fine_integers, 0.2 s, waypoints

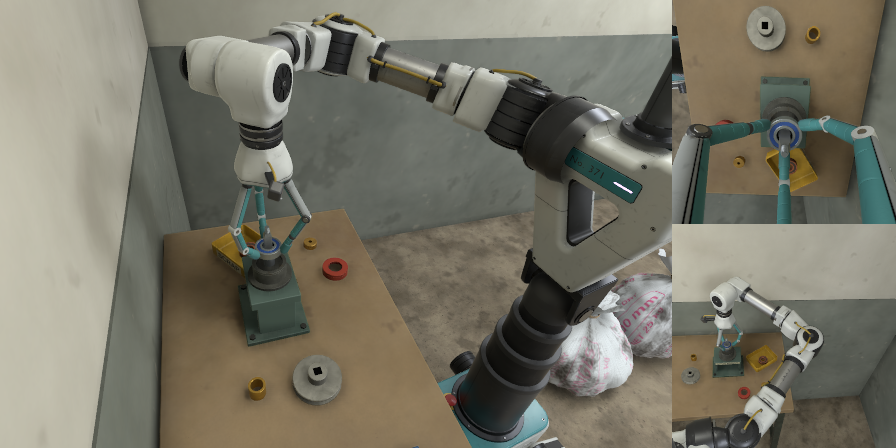R 537 -216 177, 0 0 -100, 82 -57 0, 40, tips 0 -26 198, 22 14 199, -23 14 199. Camera 665 283 648, -35 -69 -63, -91 41 6
53728,-21573,17666,27776,14621,-20,3977,0,-2552,19825,2224,1437,19853,-2296,1393,19891

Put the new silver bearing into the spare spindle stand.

53716,-21584,16159,27789,14621,-9,2480,0,-506,19201,-386,-195,18881,430,-320,18830
